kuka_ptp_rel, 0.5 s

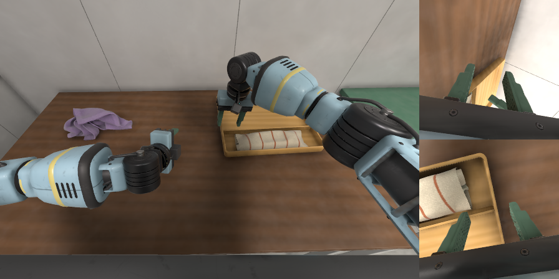R joints 98 9 -76 51 77 -87 36, 626 -69 106, 0 11 -99, -8 99 11, 60. L joints 85 40 -91 122 4 -75 -3, 533 112 124, 85 -14 -50, 50 -6 86, 44. Torso joints 451. Base. Head 0 50. Camera 165 0 561, 64 0 -77, 0 -100 0

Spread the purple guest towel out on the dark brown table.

R: PTP_REL {A1 -0.17, A2 -2.04, A3 0.46, A4 -1.96, A5 -0.69, A6 0.50, A7 5.92}
